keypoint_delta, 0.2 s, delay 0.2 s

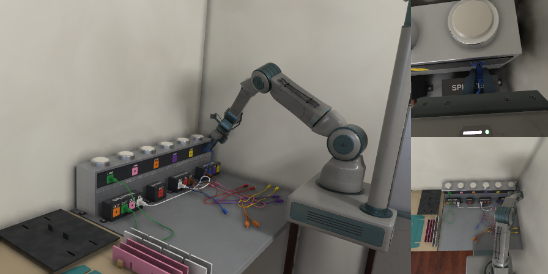R 52 438 1686, -45 84 29, 56 1 83, 12. Camera 573, 2 22 98, 100 -8 0

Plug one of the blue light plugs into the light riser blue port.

R492500506505498510491498490
